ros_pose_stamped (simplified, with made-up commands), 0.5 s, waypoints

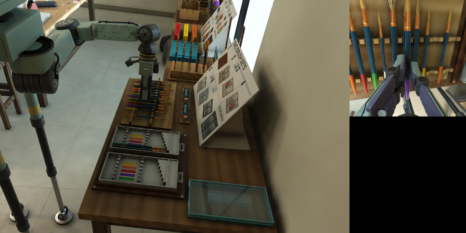R 542 216 869, 0 -20 -98, 0 -98 20, 7. Base. Camera 661 -756 1517, 1 79 -61, 99 6 10
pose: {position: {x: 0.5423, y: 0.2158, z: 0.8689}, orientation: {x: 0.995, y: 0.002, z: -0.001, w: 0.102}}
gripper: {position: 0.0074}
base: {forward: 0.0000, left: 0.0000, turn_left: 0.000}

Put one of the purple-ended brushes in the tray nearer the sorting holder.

pose: {position: {x: 0.5420, y: 0.0350, z: 0.8686}, orientation: {x: 0.980, y: 0.001, z: 0.002, w: 0.197}}
gripper: {position: 0.0003}
